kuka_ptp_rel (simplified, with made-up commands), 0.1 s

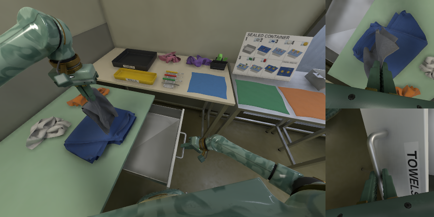R joints 3 43 -35 97 85 -43 43, 364 -183 710, 30 64 -71, 30 64 71, 12. L joints 91 40 -69 101 141 -139 112, 482 206 1081, 0 2 -100, 1 100 2, 3. Torso joints 339. Base. Head -10 50. Camera 141 -13 1371, 63 -11 -77, -17 -98 0

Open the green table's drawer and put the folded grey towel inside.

R: PTP_REL {A1 -0.75, A2 0.36, A3 0.40, A4 0.27, A5 0.11, A6 0.77, A7 -0.51}
R: GRIP(7.8)
L: PTP_REL {A1 0.02, A2 0.02, A3 -0.01, A4 0.06, A5 0.02, A6 0.01, A7 0.03}
L: GRIP(4.7)
